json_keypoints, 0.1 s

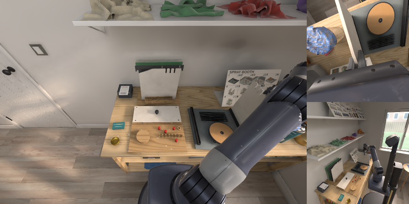R 440 -473 277, 2 1 -100, 4 100 1, 6. Base. Head 0 49. Camera 18 152 786, 66 0 -75, 0 -100 0
{"arm": {"points": [437.9, -474.6, 397.4, 439.9, -486.3, 277.3, 440.8, -460.5, 277.5]}, "base": [0.0, 0.0, 0.000], "head": [0.001, 0.850]}

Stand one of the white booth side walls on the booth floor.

{"arm": {"points": [438.5, -474.1, 393.1, 440.2, -483.0, 273.0, 441.0, -463.1, 273.2]}, "base": [0.1, 0.0, 0.000]}
